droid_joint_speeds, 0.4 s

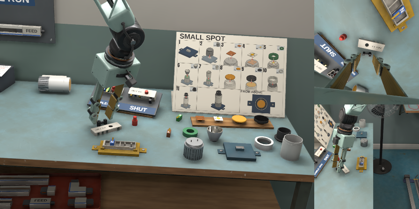R joints -56 52 90 35 38 -104, 433 803 43, -25 27 -93, -75 -66 1, 52. Torso joints 162. Camera 613 -471 688, 0 91 -42, 100 2 6

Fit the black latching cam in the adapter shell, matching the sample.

[0.00, 0.01, 0.01, 0.02, -0.02, -0.02, 0.70, 0.000]
